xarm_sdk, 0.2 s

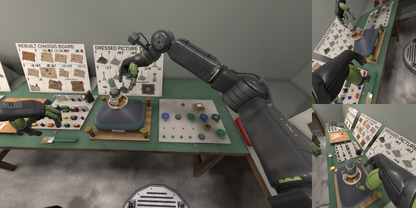R 499 145 223, -38 34 -86, 69 72 -1, 38, tips 16 10 125, 15 83 126, 6 43 74, -10 41 64, -22 40 58. L 305 390 169, 1 1 -100, -70 71 0, 41, tips 15 -19 124, 24 -75 125, 7 -75 125, -10 -40 66, -22 -40 59. Base. Head 2 47. Camera 101 6 526, 68 2 -73, 3 -100 0
right.set_servo_cartesian([498.7, 145.5, 223.3, -179.0, -30.5, 136.0])
right.set_gripper_position(338)
right.move_thumb(15.5, 10.1, 124.7)
right.move_index(15.2, 83.5, 125.6)
right.move_middle(6.4, 43.2, 73.7)
right.move_ring(-9.6, 40.9, 64.1)
right.move_little(-21.6, 39.6, 58.2)
left.set_servo_cartesian([305.1, 389.7, 168.7, -179.9, 0.6, -135.5])
left.set_gripper_position(363)
left.move_thumb(14.8, -19.1, 124.3)
left.move_index(23.6, -75.0, 125.3)
left.move_middle(6.7, -75.1, 125.1)
left.move_ring(-10.0, -39.9, 65.7)
left.move_little(-21.6, -39.6, 59.2)
base.move(0.0, 0.0, 0.0)
head.move(1.7, 47.0)

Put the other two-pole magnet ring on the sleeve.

right.set_servo_cartesian([503.7, 93.4, 214.3, -178.9, -30.5, 135.9])
right.move_thumb(15.5, 10.0, 124.7)
right.move_index(15.2, 83.3, 125.6)
right.move_middle(6.5, 43.2, 73.8)
right.move_ring(-9.6, 40.9, 65.0)
right.move_little(-21.4, 39.6, 58.2)
left.set_servo_cartesian([304.9, 389.5, 169.0, -179.9, 0.6, -135.5])
left.move_thumb(14.8, -18.9, 124.3)
left.move_index(23.5, -75.1, 125.2)
left.move_middle(6.7, -75.2, 125.1)
left.move_little(-21.6, -39.7, 59.0)
